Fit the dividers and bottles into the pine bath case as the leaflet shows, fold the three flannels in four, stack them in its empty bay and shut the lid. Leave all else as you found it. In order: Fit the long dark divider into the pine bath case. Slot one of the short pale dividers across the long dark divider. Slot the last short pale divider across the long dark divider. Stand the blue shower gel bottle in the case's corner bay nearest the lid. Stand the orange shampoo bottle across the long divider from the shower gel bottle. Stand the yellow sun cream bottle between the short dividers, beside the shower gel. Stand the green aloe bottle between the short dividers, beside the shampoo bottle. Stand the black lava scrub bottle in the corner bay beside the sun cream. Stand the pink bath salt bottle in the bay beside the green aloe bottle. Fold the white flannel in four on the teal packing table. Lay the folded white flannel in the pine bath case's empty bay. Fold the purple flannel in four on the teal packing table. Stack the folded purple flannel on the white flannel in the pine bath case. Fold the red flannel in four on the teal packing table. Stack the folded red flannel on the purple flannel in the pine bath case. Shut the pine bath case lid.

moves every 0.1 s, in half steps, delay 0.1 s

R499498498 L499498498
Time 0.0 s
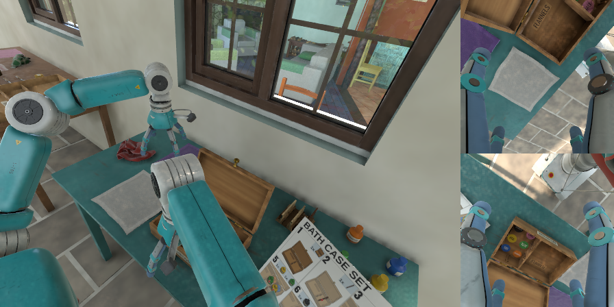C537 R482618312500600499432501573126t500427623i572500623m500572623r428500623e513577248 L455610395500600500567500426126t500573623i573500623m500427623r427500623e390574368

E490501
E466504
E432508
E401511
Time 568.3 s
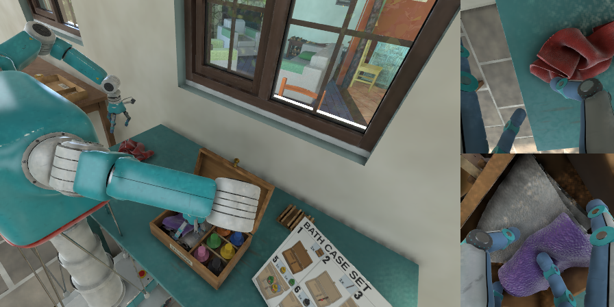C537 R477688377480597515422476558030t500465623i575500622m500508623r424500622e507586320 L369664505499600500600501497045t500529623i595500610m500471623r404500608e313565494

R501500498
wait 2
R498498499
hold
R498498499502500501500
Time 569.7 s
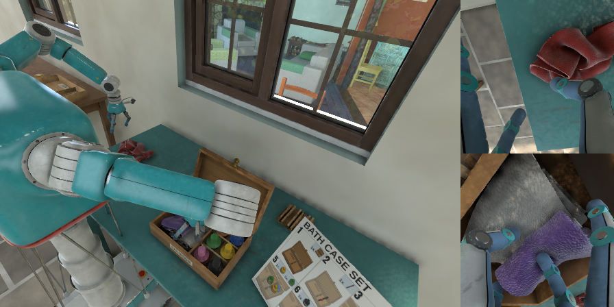C537 R476689377470593523425463555031t500465623i575500622m500509623r424500622e506586317 L369664505499600500600501497045t500529623i595500610m500471623r404500608e313565494

R500500500
hold
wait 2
Rt500502500m500499500
Rt500508503m500496500
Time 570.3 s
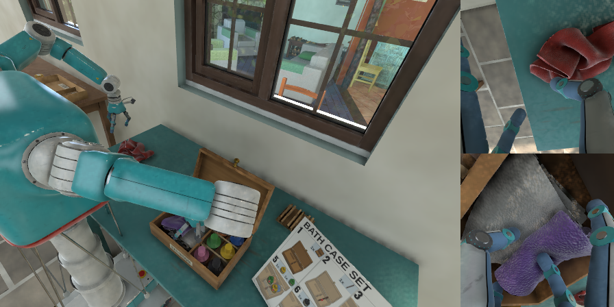C537 R476689377468592523426461554031t500465623i575500622m500509623r424500622e506586317 L369664505499600500600501497045t500529623i595500610m500471623r404500608e313565494

hold
Rt500508503
Rt500510500m500499499
Rt500513499
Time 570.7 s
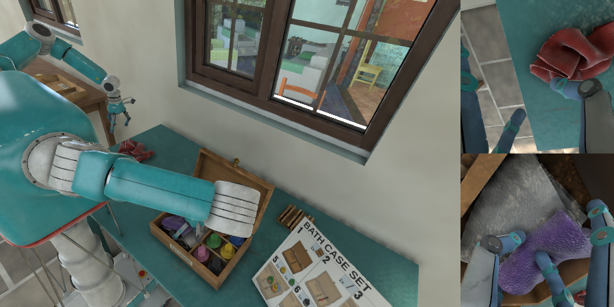C537 R476689377468592523426461554019t500473626i575500622m500506623r424500622e506586317 L369664505499600500600501497045t500529623i595500610m500471623r404500608e313565494

Rt500514498
Rt500514497
Rt500514496
hold
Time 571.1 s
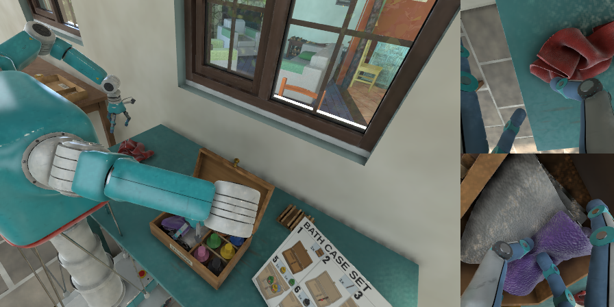C537 R476689377468592523426461554009t500486625i575500622m500509623r424500622e506586317 L369664505499600500600501497045t500529623i595500610m500471623r404500608e313565494

hold
hold
hold
Rt500506497
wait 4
R501496498499500497500
R501494496497500497500
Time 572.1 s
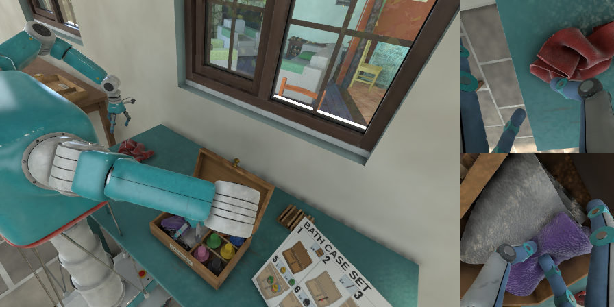C537 R476689377468592523426461554008t500490624i575500622m500511624r424500622e506586317 L369664505499600500600501497045t500529623i595500610m500471623r404500608e313565494

R503492497497500495500
R506492496496500492500
R506490496494500492500
R506490496494502492500
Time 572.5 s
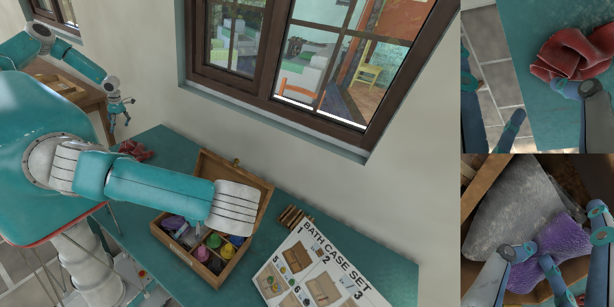C537 R477688376472594521425465555008t500491624i575500622m500511624r424500622e506585317 L369664505499600500600501497045t500529623i595500610m500471623r404500608e313565494

R506492494494502492500
R509494492494500492500
R509496492494500492500
R509496492494500492500
